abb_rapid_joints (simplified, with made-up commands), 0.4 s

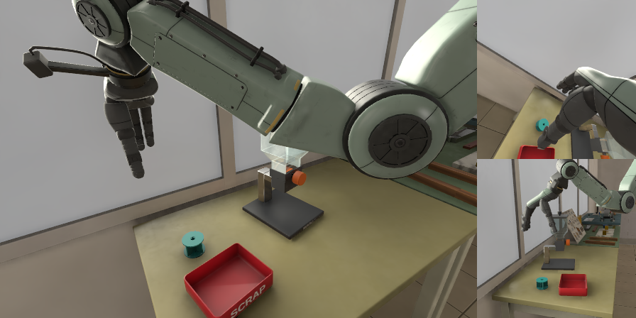R joints -56 34 88 -30 -98 45, 525 491 1078, -1 0 -100, 100 0 -1, 115, tips 19 -13 148, 27 125 149, 5 126 150, -16 126 145. Torso joints 765. Base. Camera 37 484 1260, 84 -36 -41, -41 -91 -5
MoveAbsJ [-56.1,33.9,87.9,-30.2,-97.9,45.4], v10, fine, tool0;
g_MoveTo 115.2;
Set_thumb [19.3,-12.8,147.6];
Set_index [27.3,125.1,149.1];
Set_middle [5.1,125.7,149.9];
Set_ring [-16.3,126.1,145.4];
Set_torso [765.1];
Set_base [0.0,0.0,0.0];

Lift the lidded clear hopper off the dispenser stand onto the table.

MoveAbsJ [-55.9,34.0,87.3,-30.0,-97.4,45.5], v300, fine, tool0;
Set_base [-81.8,0.0,0.0];
